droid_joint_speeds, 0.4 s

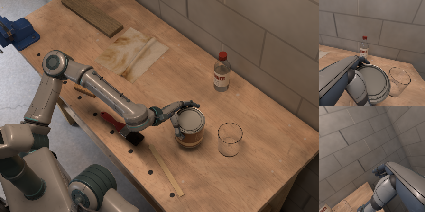R joints 154 -12 -62 126 -99 108 94, 479 -375 250, 59 75 -30, 80 -58 15, 93, tips 15 -10 122, 21 103 119, 4 105 123, -13 105 119, -28 101 98. L joints 124 37 67 115 35 76 -56, 594 13 143, 46 -54 -70, -77 -64 0, 93, tips -6 10 115, 21 -115 112, 2 -103 121, -15 -103 118, -29 -112 91. Torso joints 718. Camera 265 -585 1253, 20 54 -82, 87 -48 -11

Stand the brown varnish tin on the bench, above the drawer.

[0.00, -0.01, 0.00, 0.00, 0.00, 0.00, 0.00, 0.00, 0.000, 0.000, 0.000, 0.000, 0.000, 0.000, 0.000, 0.000, 0.000, 0.000, 0.000, 0.000, 0.000, 0.000, 0.000, -0.09, -0.33, -0.02, 0.08, -0.22, 0.13, 0.35, 0.04, 0.000, 0.000, 0.000, 0.000, 0.000, 0.000, 0.000, 0.000, 0.000, 0.000, 0.000, 0.000, 0.000, 0.000, 0.000, 0.000]
